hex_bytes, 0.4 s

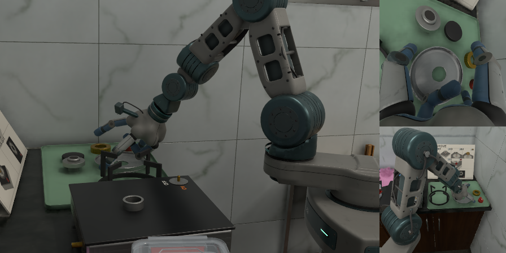R -159 425 1265, -56 79 24, 40 0 92, 156, tips 0 -87 158, 93 0 158, 0 87 158, 23 0 99. Base. Camera 453, 1 26 97, 100 -5 0

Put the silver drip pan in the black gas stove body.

7E780182080080080007A800800800800800800800800800800800800800800800
